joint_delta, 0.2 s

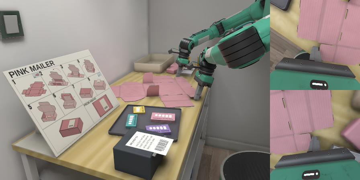R joints 54 51 -77 105 55 -69 40, 573 -249 19, 24 7 -97, 28 -96 0, 0. L joints 68 35 -102 118 46 -81 107, 470 118 18, 26 7 -96, 27 -96 1, 0. Torso joints 682. Base. Camera 545 1101 407, 22 -91 -34, -97 -22 -4

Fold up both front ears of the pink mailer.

R505497492502498501508500 L498492501495500499502500 B500500500
